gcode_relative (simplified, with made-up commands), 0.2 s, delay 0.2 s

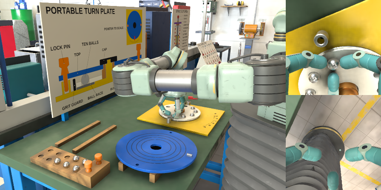R 342 -315 169, 0 0 -100, -83 -56 0, 40, tips 0 -28 133, 24 14 133, -24 13 133. L 456 157 25, 0 0 -100, 78 63 0, 23, tips 0 20 132, 17 -10 132, -17 -10 132. Base. Camera -299 743 424, 82 -48 -31, -50 -87 1

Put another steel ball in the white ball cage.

T1 G91 G1 X0.0 Y0.0 Z0.0 A0.0 B0.0 C0.0 S39.6
T2 G91 G1 X0.4 Y2.4 Z15.8 A0.0 B0.0 C0.0 S23.4
